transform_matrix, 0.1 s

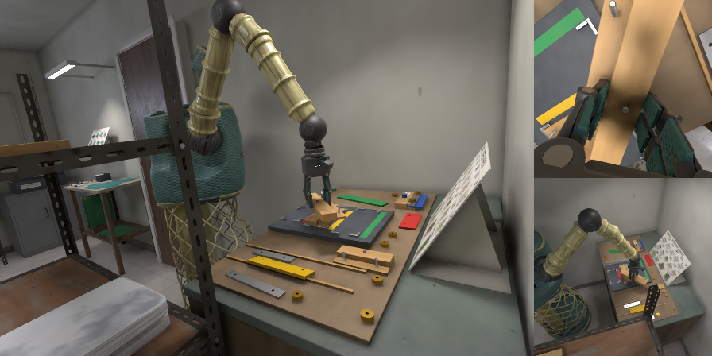R 569 -539 139, -1 0 -100, -97 -23 1, 45. Camera 564 -1425 404, -17 97 -19, 98 15 -12
matrix: 0.226 -0.974 -0.012 0.569 -0.974 -0.226 -0.001 -0.539 -0.002 0.012 -1.000 0.139; gripper: 0.045

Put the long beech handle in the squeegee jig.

matrix: -0.095 -0.996 -0.004 0.622 -0.996 0.095 0.002 -0.509 -0.002 0.004 -1.000 0.139; gripper: 0.035
